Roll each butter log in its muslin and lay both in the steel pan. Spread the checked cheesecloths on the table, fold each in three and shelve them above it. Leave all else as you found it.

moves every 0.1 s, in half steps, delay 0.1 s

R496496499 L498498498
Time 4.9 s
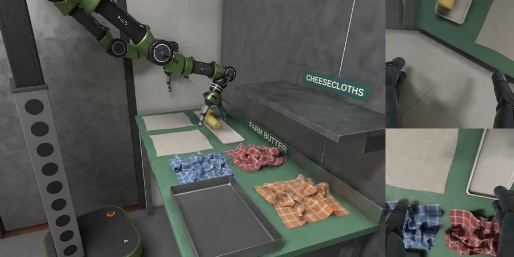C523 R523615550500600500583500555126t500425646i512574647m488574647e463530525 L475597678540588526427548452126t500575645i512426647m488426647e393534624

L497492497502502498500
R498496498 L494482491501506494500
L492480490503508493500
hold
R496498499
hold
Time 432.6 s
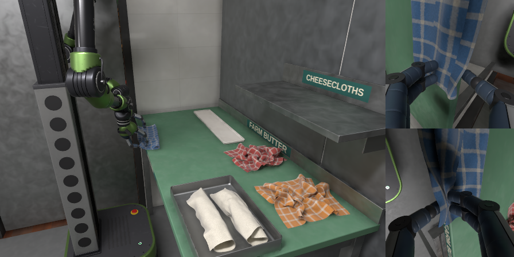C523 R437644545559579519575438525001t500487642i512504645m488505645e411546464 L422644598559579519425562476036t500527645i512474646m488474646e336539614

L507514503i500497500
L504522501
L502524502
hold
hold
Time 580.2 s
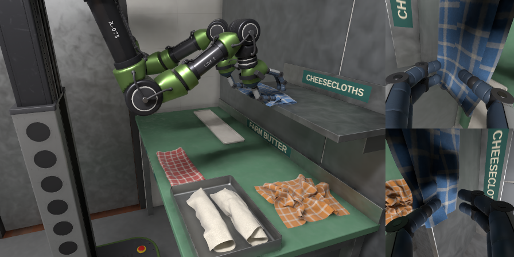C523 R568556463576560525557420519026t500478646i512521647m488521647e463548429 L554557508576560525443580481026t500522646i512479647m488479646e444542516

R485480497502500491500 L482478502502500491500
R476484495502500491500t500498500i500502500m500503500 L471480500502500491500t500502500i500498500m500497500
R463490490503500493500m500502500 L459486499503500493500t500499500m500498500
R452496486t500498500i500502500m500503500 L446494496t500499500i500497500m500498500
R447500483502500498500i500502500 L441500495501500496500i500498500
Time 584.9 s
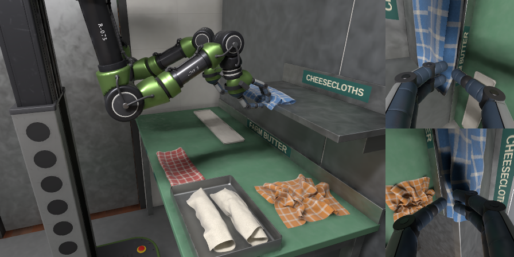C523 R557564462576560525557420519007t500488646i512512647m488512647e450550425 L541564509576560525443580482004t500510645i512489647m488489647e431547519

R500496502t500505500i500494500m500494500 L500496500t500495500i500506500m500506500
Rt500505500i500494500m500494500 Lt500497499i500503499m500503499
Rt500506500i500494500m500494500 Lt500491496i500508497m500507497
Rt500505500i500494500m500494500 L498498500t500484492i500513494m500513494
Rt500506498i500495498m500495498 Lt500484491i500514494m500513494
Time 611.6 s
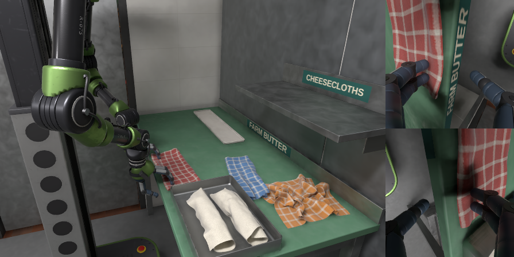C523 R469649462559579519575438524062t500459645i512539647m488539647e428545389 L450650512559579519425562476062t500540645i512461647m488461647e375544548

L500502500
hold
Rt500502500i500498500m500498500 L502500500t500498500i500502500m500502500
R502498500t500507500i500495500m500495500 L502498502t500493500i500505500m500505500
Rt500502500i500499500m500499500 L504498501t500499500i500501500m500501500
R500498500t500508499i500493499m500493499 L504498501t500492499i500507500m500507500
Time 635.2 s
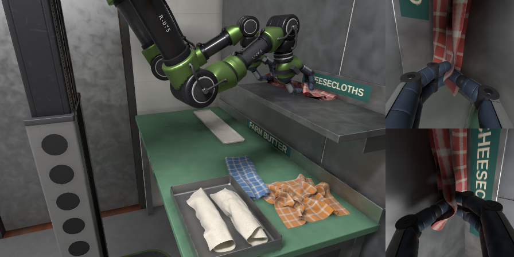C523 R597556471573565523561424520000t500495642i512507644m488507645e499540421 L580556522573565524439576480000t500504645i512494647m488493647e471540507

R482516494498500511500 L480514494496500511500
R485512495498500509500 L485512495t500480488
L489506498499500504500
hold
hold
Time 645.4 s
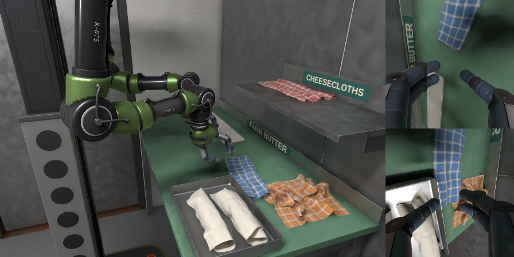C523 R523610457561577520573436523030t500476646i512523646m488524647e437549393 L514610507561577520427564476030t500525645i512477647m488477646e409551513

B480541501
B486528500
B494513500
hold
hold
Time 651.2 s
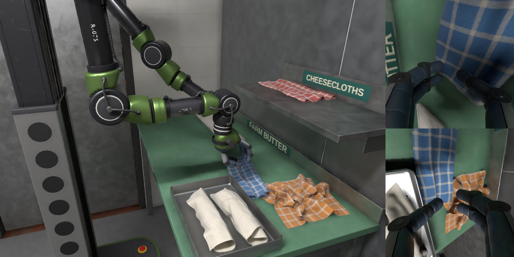C523 R542615453556581518577441525019t500481646i512518647m488518647e441551421 L548640508559579519425561475019t500519645i512482646m488483647e463531514

R486508556 L461502556
R484510555 L461502556t500507502
R483512553 L463502553
R483512551 L463502553
R480512549 L462502551
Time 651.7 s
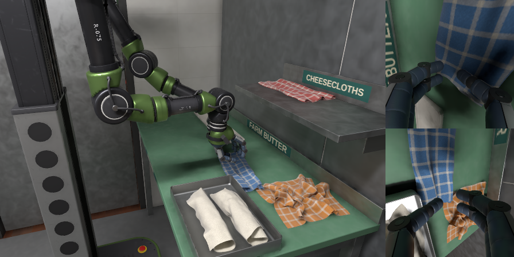C523 R539617464556581518577441525019t500481646i512518647m488518647e443551422 L541640519559579518425561475020t500519646i512482646m488482647e449541521

R480514548498500502500 L458502552500500502500
R478514546 L456504549
R479516546498500502500 L451504546
R477518544 L448504540500500502500t500506501
R477520542501498504500 L443504539501500504500
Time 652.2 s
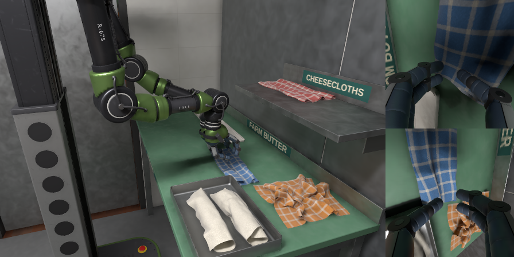C523 R535620474556581517577442525019t500481646i512518647m488518647e445551424 L533640529558579518425561475020t500519646i512482646m488482647e438546525

R476520540499498504500 L442504535
R478518538499500504500 L442502535499500504500
R477516536 L443502531499500504500
R476516532500500502500 L443504531497498507500
R476514530500500502500 L441504528499500506500
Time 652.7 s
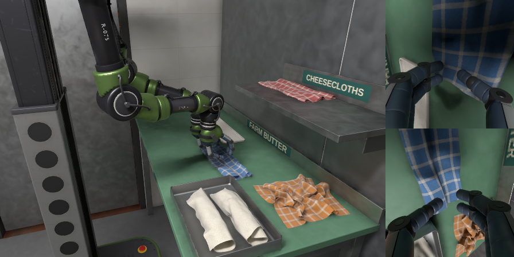C523 R530625483554583517579444526019t500481646i512518647m488518647e447551426 L522640536556581517423558475020t500520645i512482646m488482647e426549527

R477512526501500504500 L444504523499500506500t500505502
R480508519 L453504517499500506500
R487504513 L466504512
R493502506
hold
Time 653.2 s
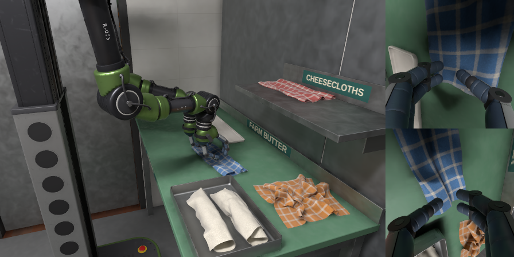C523 R526627487552584517580445525019t500481646i512518647m488518647e447551427 L513641540553583517421555474019t500519646i512482646m488482647e418550527

Lt500507502
hold
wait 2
R508504500
R519508502
R531518503
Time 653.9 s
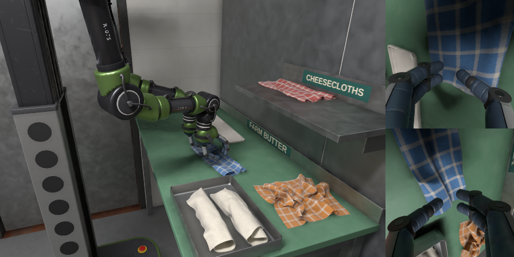C523 R527627487552584517580445525019t500481646i512518647m488518647e448551428 L512641540552584517421555474019t500519646i512482646m488482647e418550527

R537526502
R535534502
R531536501
R525538501 Lt500508501
R518542500
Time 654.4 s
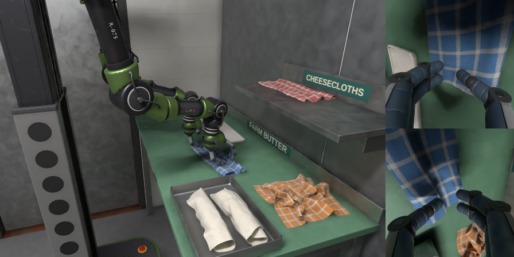C523 R534634488552584517580445525019t500481646i512518647m488518647e454549432 L512641540552584517420555474019t500519646i512482646m488482647e418550527

R511538502
R504532501
R500518500 L494502499t500507502
hold
hold
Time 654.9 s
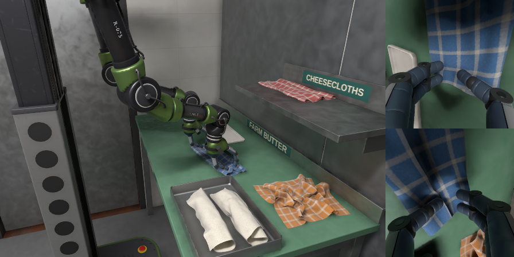C523 R537641488552584517580445525019t500482645i512518647m488518647e459548436 L512641540552584517421555474020t500520645i512482646m488482647e418551527

hold
Lt500506502
Rt500498501
R495500497t500497501 L491504498
R484500493498500500500 L485504495500500502500
R469500489 L472504492498500502500t500506502
R453502482498500502500 L460502488
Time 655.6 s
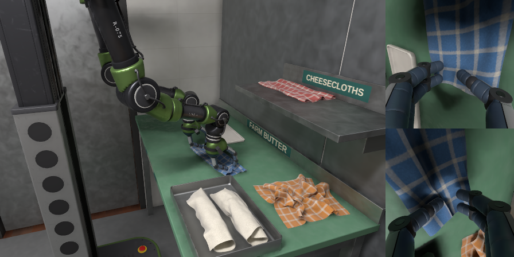C523 R535641488552584517580445526018t500482645i512518647m488518647e458548435 L511641540552584517420555474019t500519645i512482646m488482647e417551527

R442502478t500497501 L449502485498500502500
R437502477499500504500t500496501 L445504482499500504500
R436500478 L445504482
R436500478 L445504482499500504500t500507502
R436502478498500502500 L445504482
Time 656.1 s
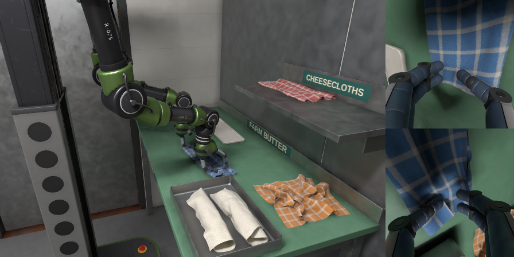C523 R524641483550585516581447526019t500482645i512518647m488518647e450550429 L501641536550585516419553474019t500519645i512482646m488482647e409551526

R436502478t500496501 L443504482499500504500
R435502476499500504500 L443504482
R435502476 L443504482499500504500
R435502476t500495501 L443504482
R436502478500498502500 L440504481
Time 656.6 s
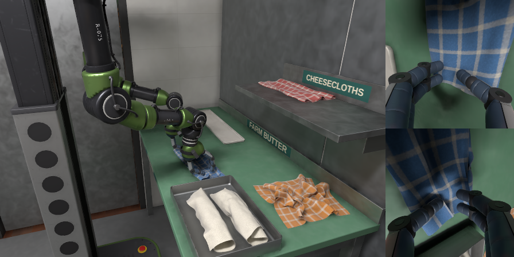C523 R510641479548586515582449526019t500482645i512518647m488518647e440551421 L490641533548586515418551474019t500519645i512482646m488482647e399551525

R436502478 L440504481498500502500
R436502478499500504500 L440504481
R434502478 L441504483t500508503
R436502478t500495501 L438504481500500502500
R436502478 L438504481
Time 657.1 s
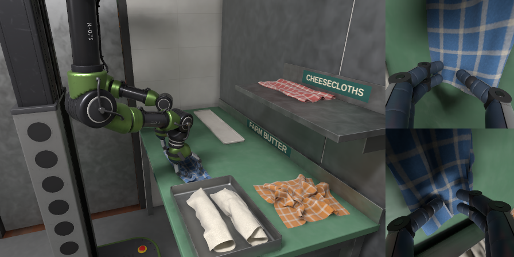C523 R497641474547587515583451527019t500481645i512518647m488518647e432551413 L478641529547587515417549473019t500518646i512482646m488482647e389550526

R436502478500500502500 L438504481498500502500
R434504478 L438504481498500502500t500509502
R434504478 L438504481
R440502481498500502500t500495502 L445504482498500502500
R451502482 L452504486
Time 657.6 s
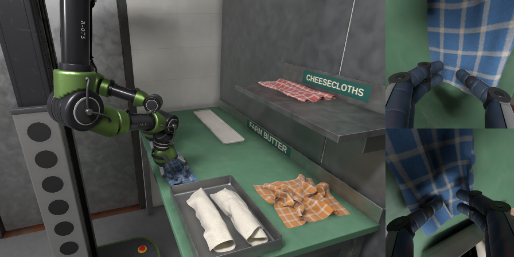C523 R484641470546587515583452527019t500481645i512518647m488518647e427549404 L466641525546588515417548473018t500518646i512482646m488482647e378547528

R467502489 L465504491
L481504496500500502500t500509501
R493504497500500502500 L491504498
hold
Lt500509502
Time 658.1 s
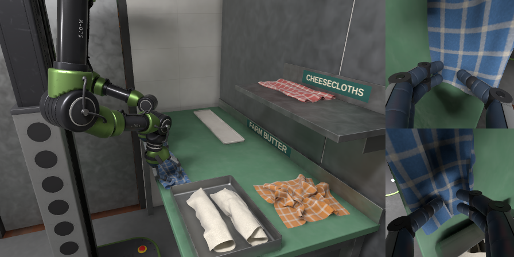C523 R478641468545588514584453527019t500481645i512518647m488518647e426548399 L461641523545588514416547473020t500519645i512482646m488482647e374546530

hold
R498500498t500493502i500501500m500501500 L498502500t500509502i500499500m500499500
R496488499 L496490499
R493476497502500498500t500490502i500503500m500504500 L491478496500500498500t500512502i500496500m500496500
R485470495503500495500t500492501m500503500 L482474492501500496500i500497500
R475474491502500491500t500498499i500503500m500504500 L473476488502500491500t500509500i500495500m500495500
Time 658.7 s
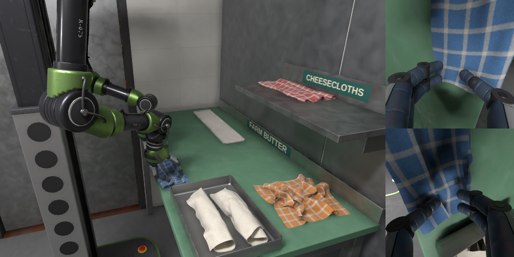C523 R478639468545588514584453527026t500476647i512519647m488519647e425547398 L460639523545588514416547473027t500526647i512481647m488481647e373545530

R462484486502500489500i500504500m500504500 L457484481504500489500t500499499i500496500m500496500
R451492482504498489500i500504500m500504500 L445492475504500489500t500498499i500494500m500494500
R447498481504498489500t500498499i500506500m500506500 L441498474504500489500t500497499i500495500m500495500
R451500484506500488500i500504500m500504500 L446502477504500489500t500501499i500494500m500494500
R467510489504500489500t500496500i500505500m500505500 L462510484504500489500
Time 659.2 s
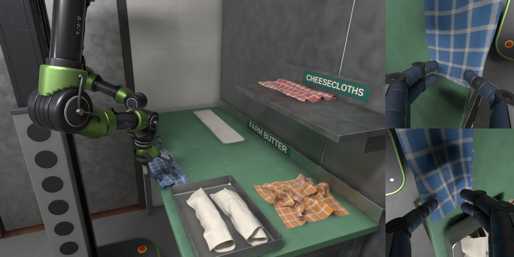C523 R470636465551584516580446526034t500473646i512525647m488525647e426544388 L452636519551585517419553474039t500530646i512474647m488474647e365541540

R482524494504500491500t500497500 L477522491502500489500t500503500i500496500m500496500
R495546497504500491500t500496500i500504500m500504500 L491544496502500489500
R500564500504500491500 L495560497502500489500
R502562500 L500560498
R502550500 L500546498
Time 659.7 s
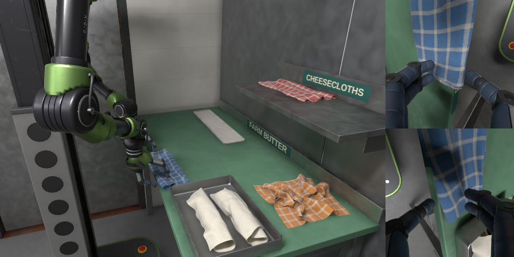C523 R466642464558580518576439524045t500468646i512531647m488531647e432544385 L447642517557580519424560475046t500532646i512469647m488469647e368540551

R500528500 L500528500
hold
hold
hold
hold
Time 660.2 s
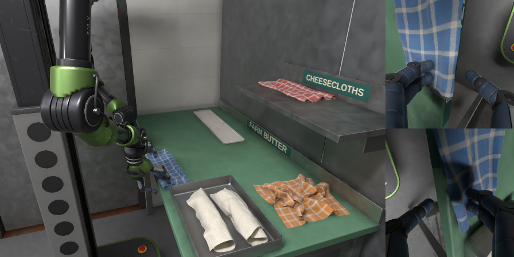C523 R466648464559578519575438524048t500467645i512532647m488533647e433545388 L447648517559579519425562475047t500533646i512468647m488468647e371541550

R502500500 L500500500t500499500
Rt500505499i500496499m500496499 L502498502t500495499i500504499m500504499
Rt500503500i500496500m500496500 Lt500496500i500503500m500504500
R498498500t500504499i500496499m500496499 L504498501t500496499i500503499m500504499
R496496499t500509498i500491498m500491498 L504498501t500490498i500508499m500509499
Rt500504500i500495500m500495500 L504496501t500496500i500504500m500505500
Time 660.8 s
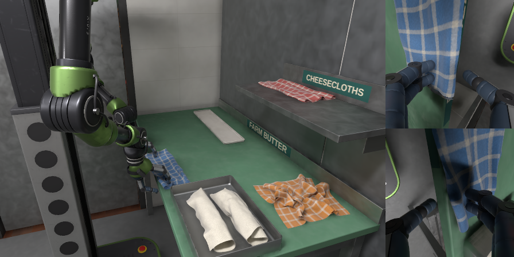C523 R466648464559579519575438524043t500471645i512531647m488531647e433545388 L447648517559579519425562476041t500529645i512470646m488470647e371541550

R495498497t500502501i500496500m500496500 L504496501i500504501
R495498497t500501502i500496501m500497501 Lt500500501i500504500m500504500
R495498497t500502501m500496500 L504498501i500504500m500505500
R495496497t500504500i500495500m500495500 L502496500t500497500i500505500m500505500
Ri500494500m500495500 Lm500505500
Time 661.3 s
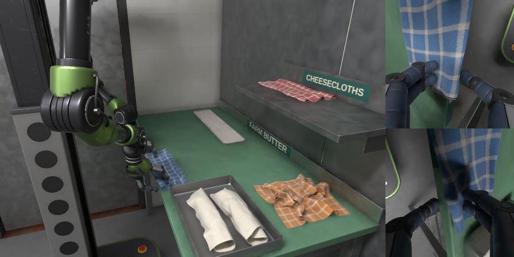C523 R466647464559579519575438524033t500476646i512526647m488526647e433545387 L448647517559579519425562476032t500524645i512475646m488474647e370541549

R495498497t500504500i500494500m500495500 L498498498t500496500i500505500m500505500
R496498499i500494500m500495500 L496498499i500505500m500505500
R494498499t500504500i500493499m500494500 L494496499t500497499i500504499m500504499
R496496499i500493499m500494500 Lt500489496i500510497m500510497
R495498497t500504500i500492499m500494500 L496498499t500482492i500515494m500516494
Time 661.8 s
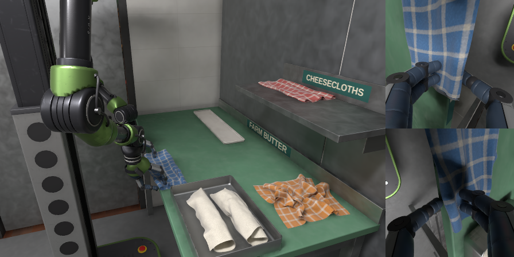C523 R465647463559579519575438524023t500481646i512522648m488522647e434544386 L448647517559579519425562475022t500519645i512480647m488479647e370541549

R495498497m500493499 L495498497t500482492i500515494m500516494
R495498497t500505498i500495498m500494498 L493498497t500489496i500512496m500512496
R496498499t500512495i500489496m500489496 Lt500497500i500507499m500507499
R496498499t500504500i500494499m500494499 L496500499t500501502i500504500m500504500
R496498499 L496500499t500499501i500506499m500506499
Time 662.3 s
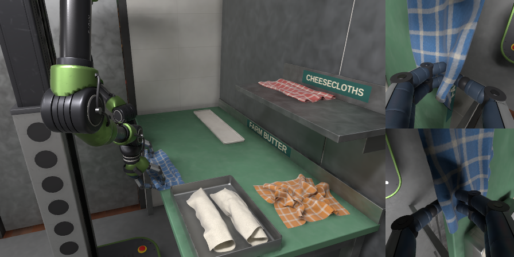C523 R464646463559579519575438524009t500489644i512515646m488516646e435544385 L447645517559579519425562476001t500505640i512487644m488487644e370541551

R495498497t500499503i500497501m500497501 L496498499t500499500
R495498497t500503501i500495500m500495500 L496498499t500496499i500507498m500506498
R495498497t500504500 L496498499t500495498i500507498m500507498
Rt500505500i500494500m500494500 Lt500494498i500507498m500507498
Rt500506499i500493499m500494499 Lt500494498i500508498m500508498
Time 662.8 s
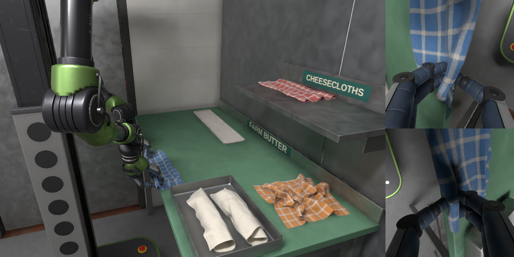C523 R463645463559579519575438524004t500491646i512512647m488513647e436544384 L446645516559579519425562475000t500506642i512489645m488489645e370540552

Rt500506499i500492499m500493499 Lt500493497i500509497m500508497
Rt500506497i500493497m500493497 Lt500491496i500510496m500509496
R500502500t500514493i500486494m500487495 Li500511496m500510496
Rt500522488i500480491m500481492 Lt500490495m500511496
Rt500523487i500479490m500480491 Lt500489495i500512495
Rt500521488i500480491 Lt500488494i500513495m500512495
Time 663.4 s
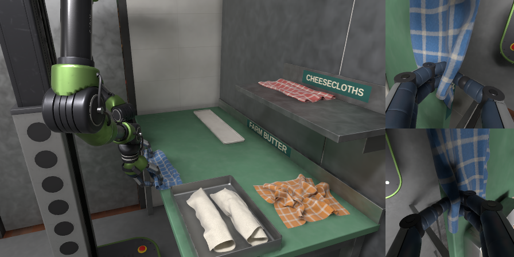C523 R463644463559578519575438524000t500495646i512511648m488511647e436544384 L446645516559579519425562475000t500506642i512490645m488490645e370540553

Rt500517491i500483493m500483493 Lt500487494m500513495
Rt500517490i500482492 Li500514494
Rt500518490m500482493
Rt500519489i500481491m500482492 Lt500487493
Ri500480491m500481492 Lm500514494
Rt500520488m500480491
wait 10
R500494498 L500490500
R502480498 L500476502
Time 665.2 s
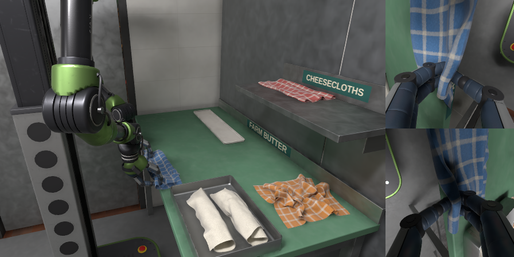C523 R463644463559578519574438524000t500495645i512511648m488511647e436544384 L446645516559579519425562475000t500506642i512490645m488490645e370540553

R504460499 L504456501
R509442502500500500500i500481491 L509442502
R513432503 L511432504502500498500
R517430504502500498500 L513432505
R522432505501500496500 L520432508
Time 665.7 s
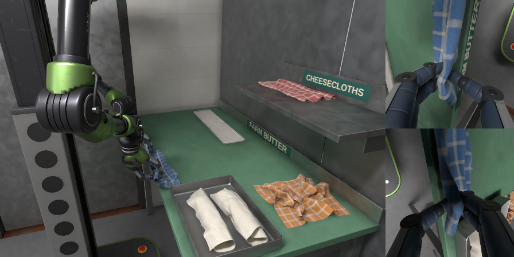C523 R464636463559579519575438524000t500497644i512509647m488509647e434542380 L447636517559579519425562475000t500505642i512491645m488492645e366538553

R525434509 L525432509502500498500
R528434508 L527434510501500496500
R528434508501500496500 L526434508
R528434508 L526434508503500495500
R526432508501500494500 L526432508503500495500
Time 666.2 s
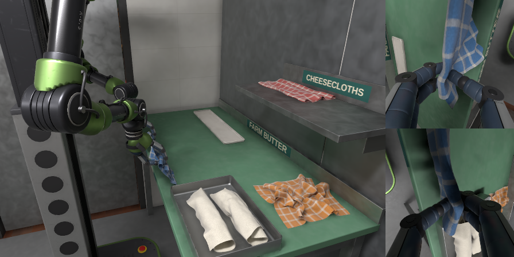C523 R469621465560578520574437524000t500497644i512509647m488509647e429541378 L452621518560577519426563476000t500505642i512491645m488492645e360536550

R526432508501502494500 L525432509503500493500
R524432507502502491500 L523432509502498491500
R522432507502500491500 L522432507504498491500
R522432505504500489500 L522432507504500491500
R522432505502500489500 L522432507504500491500
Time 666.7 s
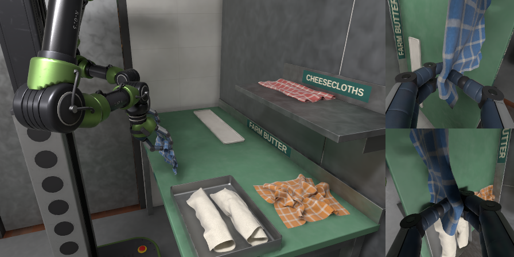C523 R474607467564574521571433523000t500497644i512509647m488509647e426540378 L457606520564574520429567477000t500505642i512491645m488492645e357535548

R520434506502500491500 L520434508502500491500
R518442506502500491500 L518444506502500491500
R513456503 L513456505
R509474502 L507474503
hold
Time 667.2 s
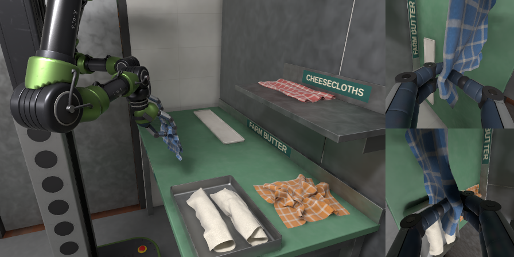C523 R478593468568570522567429522000t500497644i512509647m488509647e425540378 L461593521568570521433571478000t500505642i512491645m488492645e356534547

hold
hold
hold
hold
hold
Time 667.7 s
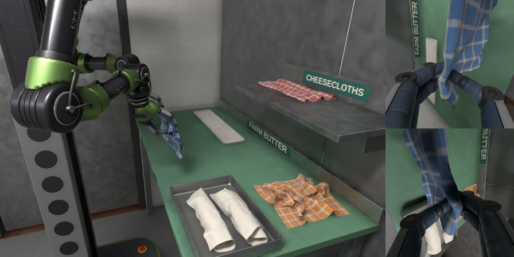C523 R479592468568570522566428522000t500497644i512509647m488509647e425540378 L461592521568570522434572478000t500505642i512491645m488492645e356534547

hold
hold
hold
hold
hold
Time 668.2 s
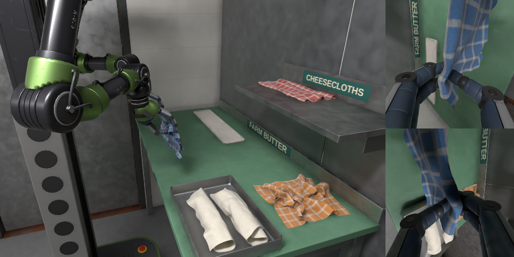C523 R479592468568570522566428522000t500497644i512509647m488509647e425540378 L461592521568570522434572478000t500505642i512491645m488492645e356534547

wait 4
B500502500
B500509500
B499520500
R497498505 B499531500
L496500511500500498500 B499541500
B499549500
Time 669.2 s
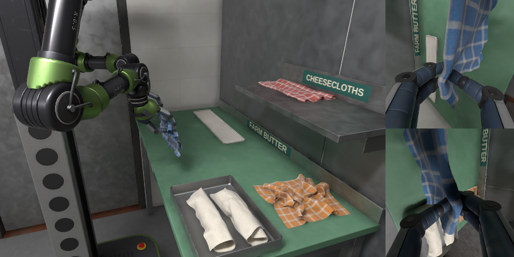C523 R477592474568570523566428521000t500497644i512509647m488509647e423540385 L459592527568570522434572479000t500505642i512491645m488492645e353534554

B498556500
B498561500
B498564500
B499565500
B498565500
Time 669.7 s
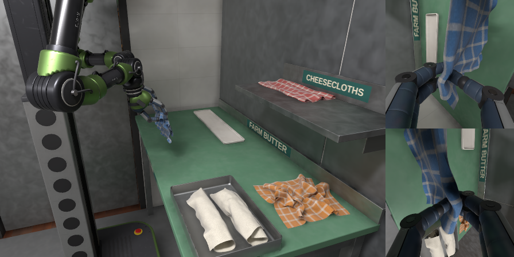C523 R466592503568570522566428522000t500497644i512508647m488509647e413540413 L449592556569569522434572479000t500505642i512491645m488492645e344534582

B498562500
B498558501
B499553501
B499546500
B499536500
